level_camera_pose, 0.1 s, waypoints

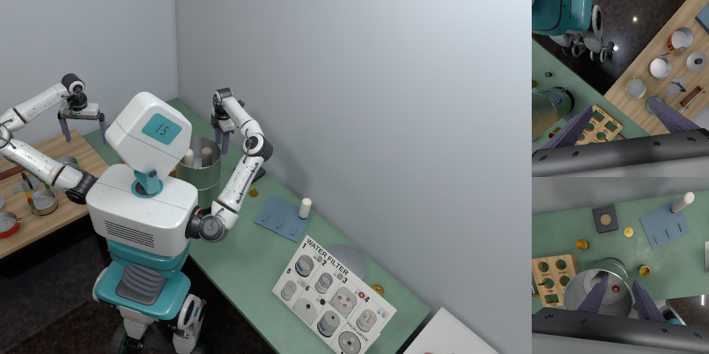R -52 1226 1342, 0 100 0, 47 0 -89, 56. L -579 1180 1268, 0 100 0, -100 0 -5, 128. Base. Camera 1586, 8 72 69, 99 -11 0
R487807586500600500547500411056 L355795567500600500400500495128 B500500500

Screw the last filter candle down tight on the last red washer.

R508811582500600500575500434059 L356795567500600501400500495128
